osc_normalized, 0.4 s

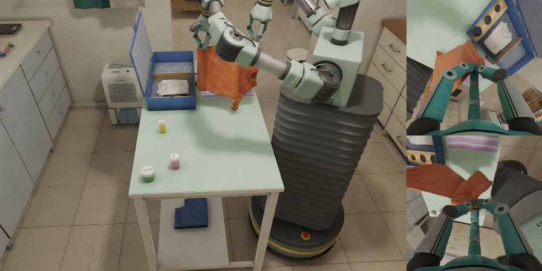R 372 -33 1223, 15 9 -98, -99 1 -15, 3, tips 0 -6 148, 9 7 148, -9 7 148. L 580 64 1196, 21 -7 -98, 97 18 19, 1, tips 0 9 148, 8 -4 149, -7 -4 149. Base. Camera 55 1318 1855, 29 -69 -66, -92 -38 -1

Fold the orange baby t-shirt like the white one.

[-0.046, -0.181, 0.005, 0.002, -0.003, 0.001, 1.00, 0.000, 0.000, 0.000, 0.000, 0.000, 0.000, 0.000, 0.000, 0.000, -0.044, -0.176, 0.002, 0.000, 0.000, 0.000, 1.00, 0.000, 0.000, 0.000, 0.000, 0.000, 0.000, 0.000, 0.000, 0.000, 0.000, 0.000, 0.000]
